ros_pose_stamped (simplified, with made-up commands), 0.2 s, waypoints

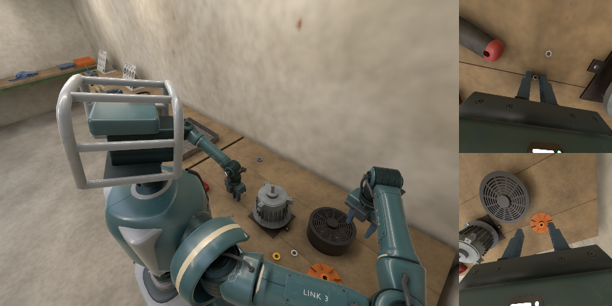R 476 -361 253, 0 1 -100, -16 -99 -1, 50. L 399 155 15, 1 -1 -100, 1 -100 1, 18. Base. Camera -29 -423 869, 46 64 -61, 76 -64 -10
right_pose: {position: {x: 0.4762, y: -0.3614, z: 0.2527}, orientation: {x: -0.997, y: 0.081, z: -0.001, w: 0.006}}
right_gripper: {position: 0.0498}
left_pose: {position: {x: 0.3985, y: 0.1554, z: 0.0146}, orientation: {x: 1.000, y: 0.006, z: 0.003, w: 0.005}}
left_gripper: {position: 0.0178}
base: {forward: 0.0000, left: 0.0000, turn_left: 0.000}

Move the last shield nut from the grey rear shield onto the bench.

left_gripper: {position: 0.0533}
base: {forward: -0.0001, left: 0.0000, turn_left: 0.000}
